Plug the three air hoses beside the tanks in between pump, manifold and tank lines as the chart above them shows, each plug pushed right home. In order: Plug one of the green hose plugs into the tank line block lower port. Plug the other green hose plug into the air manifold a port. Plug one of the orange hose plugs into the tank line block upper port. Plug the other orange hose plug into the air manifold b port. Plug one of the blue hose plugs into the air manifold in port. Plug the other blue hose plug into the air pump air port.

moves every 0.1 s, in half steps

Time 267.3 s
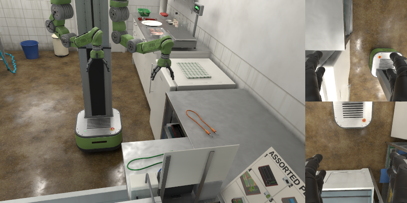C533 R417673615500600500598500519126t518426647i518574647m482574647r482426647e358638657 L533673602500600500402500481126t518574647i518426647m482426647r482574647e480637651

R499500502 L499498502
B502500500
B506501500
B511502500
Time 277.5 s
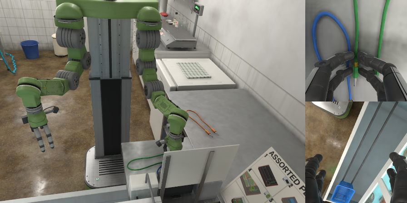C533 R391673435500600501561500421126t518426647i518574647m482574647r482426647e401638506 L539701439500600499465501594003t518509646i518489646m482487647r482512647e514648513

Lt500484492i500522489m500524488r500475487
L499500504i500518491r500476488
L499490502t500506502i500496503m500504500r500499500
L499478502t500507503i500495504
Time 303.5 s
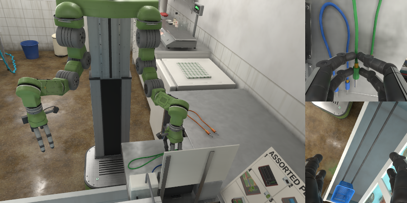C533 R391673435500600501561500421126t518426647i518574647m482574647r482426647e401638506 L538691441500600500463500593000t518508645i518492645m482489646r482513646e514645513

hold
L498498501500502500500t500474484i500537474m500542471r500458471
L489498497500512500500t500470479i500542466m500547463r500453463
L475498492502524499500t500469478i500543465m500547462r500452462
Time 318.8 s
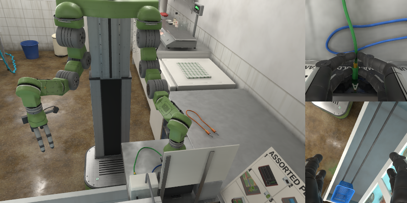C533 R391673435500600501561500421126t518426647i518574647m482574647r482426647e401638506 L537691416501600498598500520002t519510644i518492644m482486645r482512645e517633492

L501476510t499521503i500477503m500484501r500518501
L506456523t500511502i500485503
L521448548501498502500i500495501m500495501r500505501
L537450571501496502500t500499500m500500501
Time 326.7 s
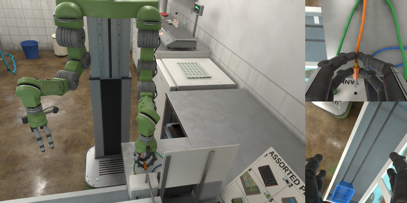C533 R391673435500600501561500421126t518426647i518574647m482574647r482426647e401638506 L506691422500600500598500522000t518508645i518494645m482489646r482512646e503642498

hold
hold
hold
L502500501
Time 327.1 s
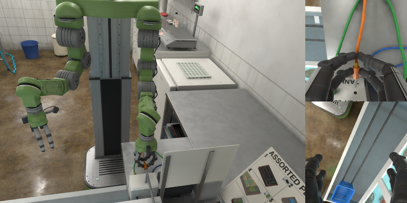C533 R391673435500600501561500421126t518426647i518574647m482574647r482426647e401638506 L506690422500600499598500522000t518508645i518494645m482489646r482512646e503642499

hold
hold
L503498503
hold
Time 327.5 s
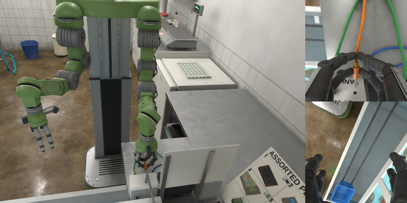C533 R391673435500600501561500421126t518426647i518574647m482574647r482426647e401638506 L507691422500600499598500522000t518508645i518494645m482489646r482512646e504642499

hold
hold
hold
hold
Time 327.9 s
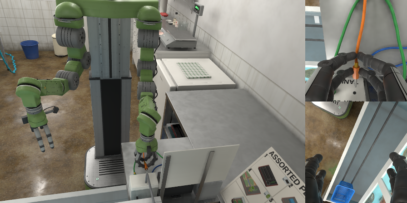C533 R391673435500600501561500421126t518426647i518574647m482574647r482426647e401638506 L507691422500600499598500522000t518508645i518494645m482489646r482512646e504642499

hold
hold
L502498493500502500500
L502498485500504500500
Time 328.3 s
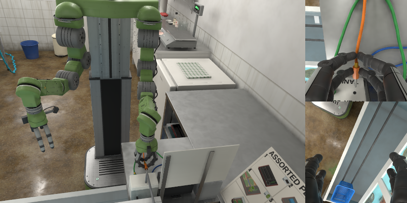C533 R391673435500600501561500421126t518426647i518574647m482574647r482426647e401638506 L507691421500600499598500522000t518508645i518494645m482489646r482512646e504642498

L503498481
L504500483
L504498484
L506496482
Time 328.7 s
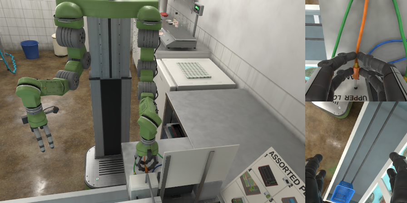C533 R391673435500600501561500421126t518426647i518574647m482574647r482426647e401638506 L507691417500600500598500520000t518508645i518494645m482489646r482512646e504639494

L505498480
L505498478
L505498478
L508496473
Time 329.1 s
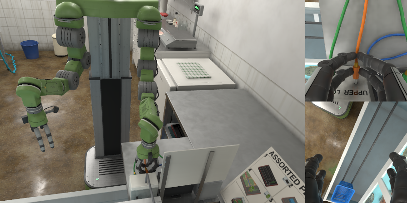C533 R391673435500600500561500421126t518426647i518574647m482574647r482426647e401638506 L508691414500600500598500521000t518508645i518494645m482489646r482512646e505637490

L506500474
L507496471r500453463
L508498469
L508500473
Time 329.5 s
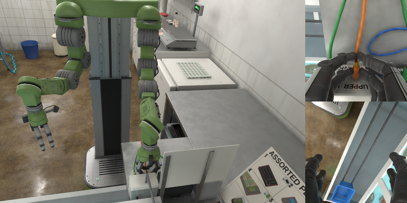C533 R391673436500600500561500421126t518426647i518574647m482574647r482426647e401638506 L509691409500600500598500521000t518508645i518494645m482489646r482512646e505634485

hold
hold
L504498491
L502498499
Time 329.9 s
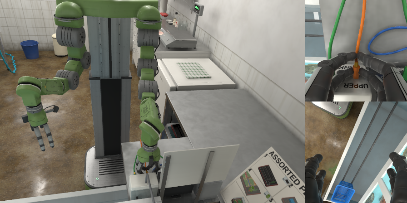C533 R390673436500600500561500421126t518426647i518574647m482574647r482426647e401638506 L509691410500600500598500521000t518508645i518494645m482489646r482512646e505634485

L499498504
L498498509
hold
hold
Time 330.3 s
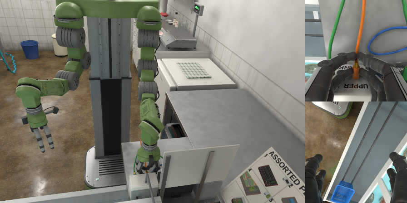C533 R391673434500600501561500421126t518426647i518574647m482574647r482426647e401638506 L509691410500600499598500521000t518508645i518494645m482489646r482512646e505636487

hold
hold
hold
hold
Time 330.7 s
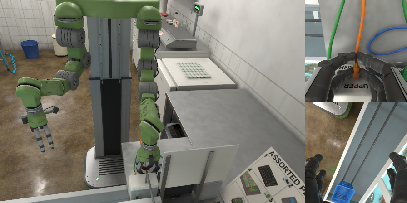C533 R391673435500600501561500421126t518426647i518574647m482574647r482426647e401638506 L509691410500600499598500520000t518508645i518494645m482489646r482512646e505636488

hold
hold
hold
hold
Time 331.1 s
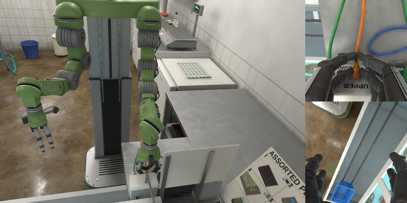C533 R391673435500600501561500421126t518426647i518574647m482574647r482426647e401638506 L509691410500600499598500520000t518508645i518494645m482489646r482512646e505636488

hold
hold
hold
L499498511
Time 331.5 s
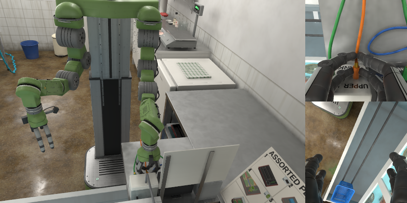C533 R391673435500600501561500421126t518426647i518574647m482574647r482426647e401638506 L509691410500600499598500520000t518508645i518494645m482489646r482512646e505636488

L498498515
L497500521500502500500
L494500526
L493498531500500500500
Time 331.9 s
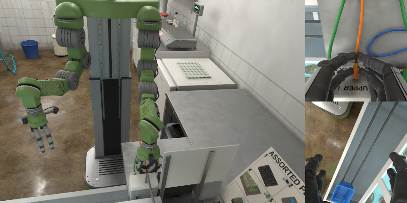C533 R391673435500600501561500421126t518426647i518574647m482574647r482426647e401638506 L509690412500600499598500519000t518508645i518494645m482489646r482512646e505637490

L493500535
L494498534
L494498534
L494498533
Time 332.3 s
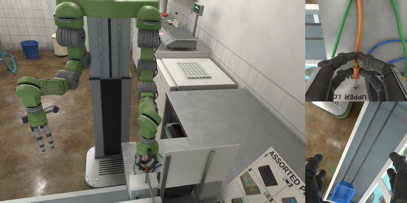C533 R391673435500600500561500421126t518426647i518574647m482574647r482426647e401638506 L507690419500600498598500520000t518508645i518494645m482489646r482512646e504641496

L496482526
L499458521
L504436522500496500500
L511420526498494499500
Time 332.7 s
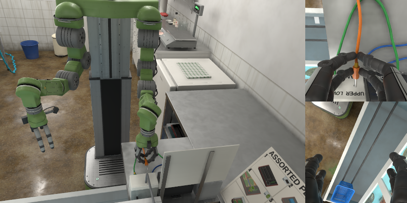C533 R391673435500600501561500421126t518426647i518574647m482574647r482426647e401638506 L507683424500600498598500521000t518508645i518494645m482489646r482512646e504640500

L524412529493488498500
L536412528491482498500
L552418524489478497500
L561422521488474495500
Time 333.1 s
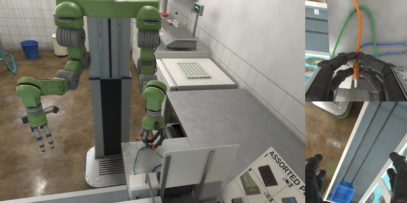C533 R391673435500600501561500421126t518426647i518574647m482574647r482426647e401638506 L514664429503599490595500532000t518508645i518494645m482489646r482512646e506634505

L567424520488472493500
L569426519486472493500
L569426519485472491500
L567426520487472489500
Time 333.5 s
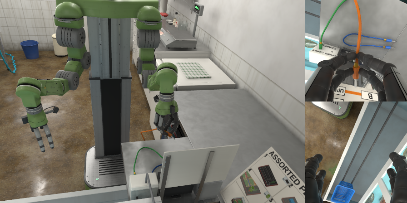C533 R391673435500600501561500421126t518426647i518574647m482574647r482426647e401638506 L527651432509598482587501549000t518508645i518494645m482489646r482512646e510628509

L567426518487472489500
L567428518487472489500
L567428518487472489500
L565428518489472488500
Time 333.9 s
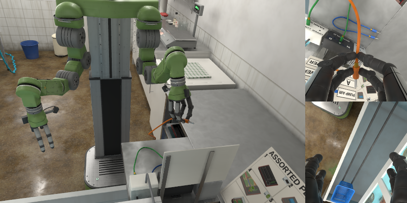C533 R391673435500600501561500421126t518426647i518574647m482574647r482426647e401638506 L542635435521595475575500566000t518508645i518494645m482489646r482512646e513622509

L565428518491474488500
Re499502498 L567426518491476488500e517458495
L567426518491478488500
L565430518493480489500
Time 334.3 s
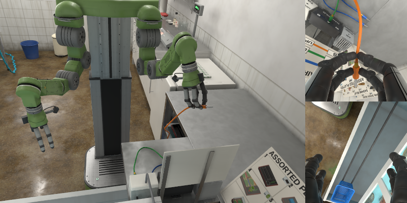C533 R391673435500600500561500421126t518426647i518574647m482574647r482426647e401638506 L558617439535590474560500580000t518508645i518494645m482489646r482512646e517614508

L558436518496488493500
L551442514497496497500
L538456511
L527470509
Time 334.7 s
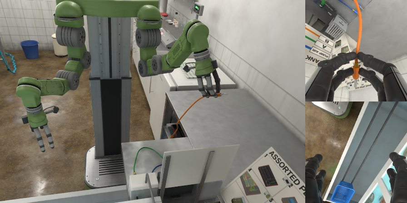C533 R391673435500600501561500421126t518426647i518574647m482574647r482426647e401638506 L570606442539588474556500583000t518508645i518494645m482489646r482512646e522605507

L512484507
hold
L499496502
hold
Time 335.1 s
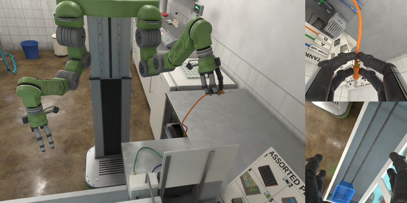C533 R391673435500600501561500421126t518426647i518574647m482574647r482426647e401638506 L571604442539588474556500583000t518508645i518494645m482489646r482512646e523604507

hold
hold
hold
L497498503
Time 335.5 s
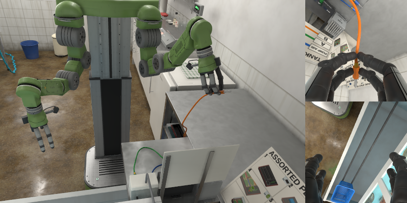C533 R391673435500600501561500421126t518426647i518574647m482574647r482426647e401638506 L571603442539588474556500583000t518508645i518494645m482489646r482512646e523604507

hold
hold
hold
hold
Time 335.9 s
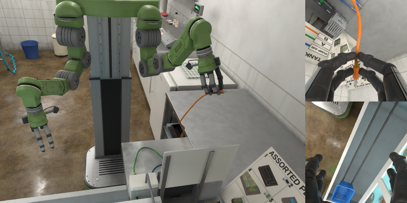C533 R391673435500600501561500421126t518426647i518574647m482574647r482426647e401638506 L571603442539588474556500583000t518508645i518494645m482489646r482512646e523604507

L499498504
hold
hold
hold
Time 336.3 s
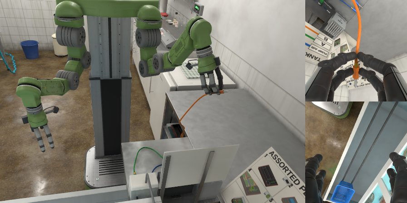C533 R391673435500600501561500421126t518426647i518574647m482574647r482426647e401638506 L571603442539588474556500583000t518508645i518494645m482489646r482512646e523604507

hold
hold
hold
L496488499500502500500
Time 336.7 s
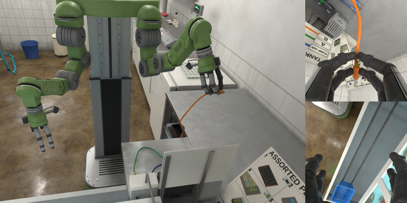C533 R391673435500600501561500421126t518426647i518574647m482574647r482426647e401638506 L571603442539588474556500583000t518508645i518494645m482489646r482512646e523604507

L491474496499504498500
L486460493497508497500
L485450489497512497500
L484444488497512495500
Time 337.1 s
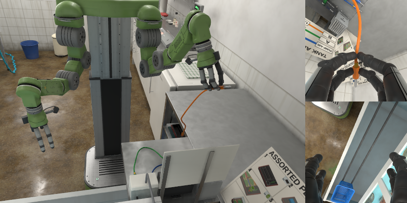C533 R391673435500600501561500421126t518426647i518574647m482574647r482426647e401638506 L569597441540587471559500580000t518508645i518494645m482489646r482512646e522599506

L482444488495514495500
L483448490495512495500
L485452491497510497500
L490462494497508497500
